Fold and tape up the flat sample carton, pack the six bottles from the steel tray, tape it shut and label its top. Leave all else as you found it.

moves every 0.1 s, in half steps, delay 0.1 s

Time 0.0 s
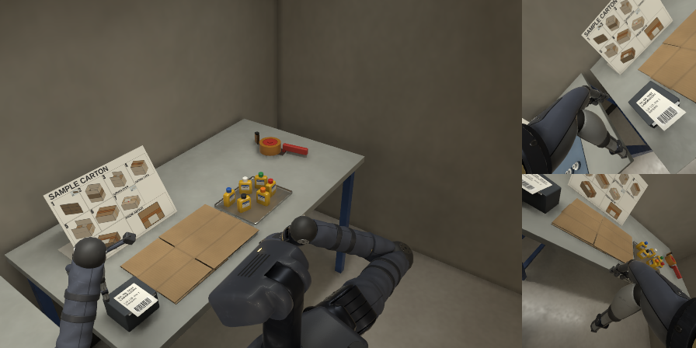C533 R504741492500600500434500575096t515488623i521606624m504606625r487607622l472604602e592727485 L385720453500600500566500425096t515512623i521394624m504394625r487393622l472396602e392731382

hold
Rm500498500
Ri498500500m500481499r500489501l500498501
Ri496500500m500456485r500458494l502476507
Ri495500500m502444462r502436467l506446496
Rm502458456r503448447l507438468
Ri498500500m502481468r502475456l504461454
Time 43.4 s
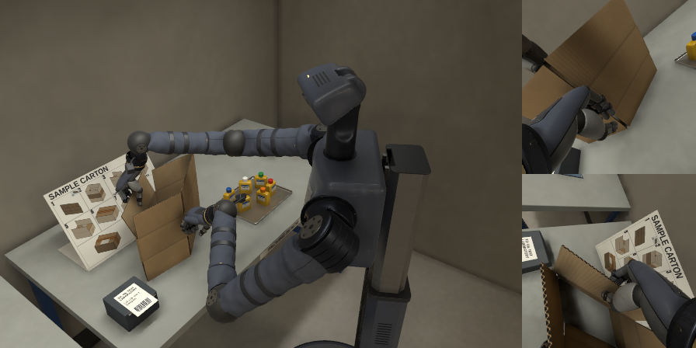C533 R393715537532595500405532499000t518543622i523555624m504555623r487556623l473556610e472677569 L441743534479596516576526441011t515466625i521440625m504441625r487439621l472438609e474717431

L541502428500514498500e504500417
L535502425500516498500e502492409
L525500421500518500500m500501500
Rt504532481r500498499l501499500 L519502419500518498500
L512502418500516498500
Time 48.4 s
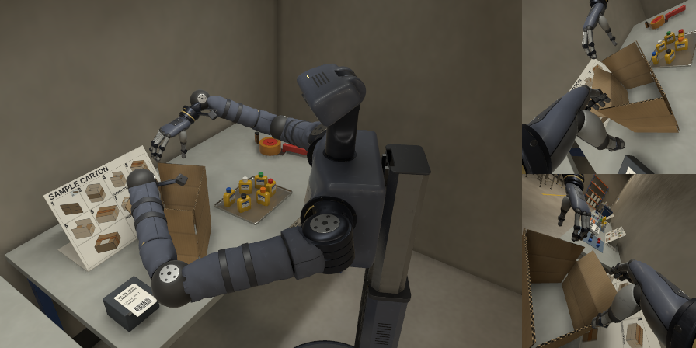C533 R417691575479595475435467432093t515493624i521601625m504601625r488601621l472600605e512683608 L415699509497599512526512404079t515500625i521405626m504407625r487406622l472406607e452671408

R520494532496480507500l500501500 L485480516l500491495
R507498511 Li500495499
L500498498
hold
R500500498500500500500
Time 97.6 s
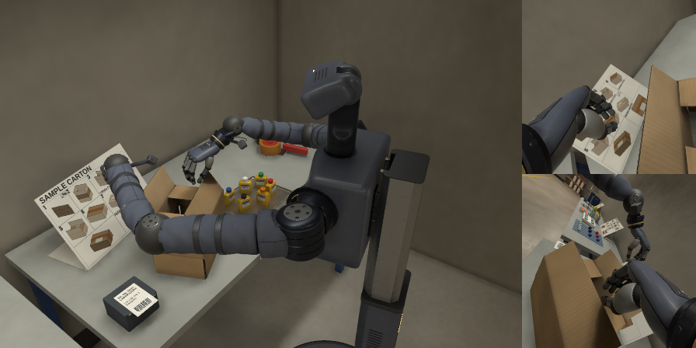C533 R440705556475595483422470445009t515535624i521559625m504560625r488560621l473562609e539692609 L381701543488596525543528414010t515466625i521440625m504440625r487440621l472438609e436666441

R484552496 L504534509
R484558502 L503526505
R490554501t500501500 L502512501
R496548499 L502504500
R500538500
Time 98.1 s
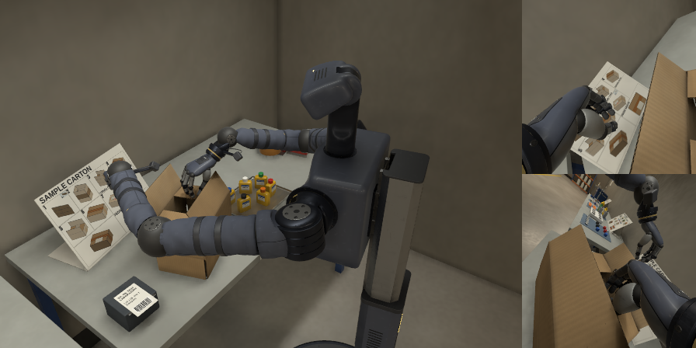C533 R437719555479596484422474443012t515533625i521560625m504560625r488560621l473562609e537696606 L382707545488596525543528414010t515466625i521440625m504440625r487440621l472438609e437670443

R500520500t500501500 L500500500
hold
R500502500
hold
Rt499499500
hold
L500500502
hold
L500500502
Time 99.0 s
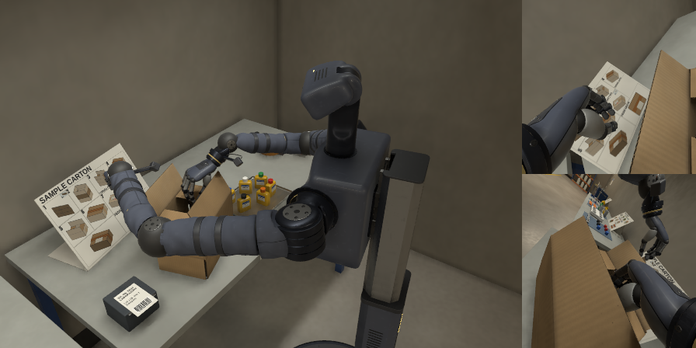C533 R437723555479596484422473443010t515535624i521560625m504560625r488560621l473562609e537698605 L382707545488596525543528414010t515466625i521440625m504440625r487440621l472438609e437670443

Rt499498500
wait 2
R498484500 L500498500500504500500
R496456501 L500494500500510500500
R496434501 L500490500500516500500
R498430500 L500490498500518500500
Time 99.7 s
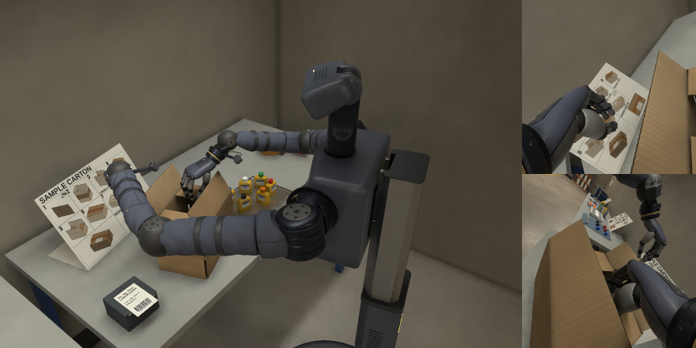C533 R436719555479596484422473443011t515534624i521560625m504560625r488560621l473562609e536696606 L382707545489596525540528412010t515466625i521440625m504440625r487440621l472438609e437670444

R508424498t500501500 L500490500500518500500
R519414493 L500492500500518500500
R532424490499506502500 L502492501500516500500
R540452488499516504500 L503496503500514500500
R544480485498526507500 L508500508500510500500
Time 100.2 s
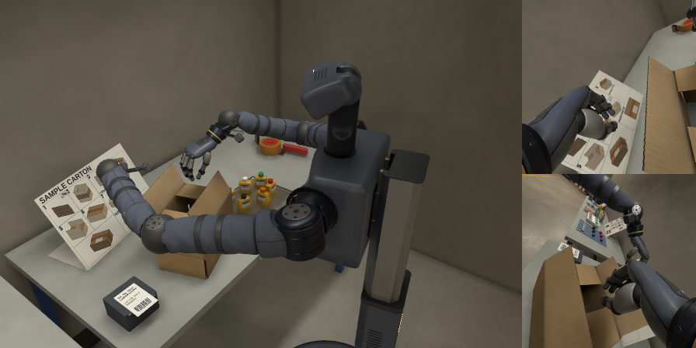C533 R440698554478596484422473444010t515534624i521560625m504560625r488560622l473562609e535689609 L382705545493596527525528407010t515466625i521440625m504440625r487440621l472438609e437671447

R544498485496532507500 L513504511
R545506482496534507500 L517508516500502500500
R545508480498534509500 L517510518e501496504
R547510480498534509500 L519512518e499496504
R547510482496534509500 L517512516e501502504
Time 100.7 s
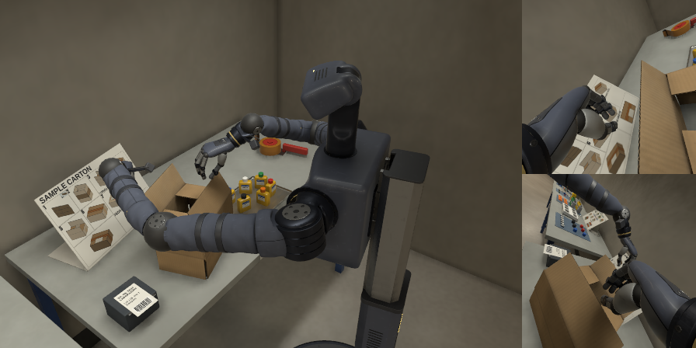C533 R451697550467594490412465469010t515534624i521560625m504560625r488560622l473562609e545691611 L385706549495596527520527406010t515466625i521440625m504440625r487440621l472438609e438671450

R539514484496532509500 L519514518e503506503
R530522488498526507500 L519512518e503506503
R515536492499516502500 L517512518e504510507
R501548498 L517514518e504508507
R496542501500502500500 L514510515
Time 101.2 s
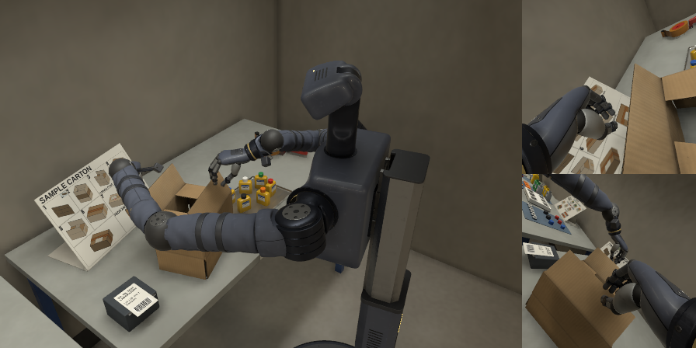C533 R460702547459591497409459493010t515534624i521560625m504560625r488560621l473562609e550698609 L390709554494596527520527406010t515466625i521440625m504440625r487440621l472438609e438673451

R499522502
hold
hold
hold
hold
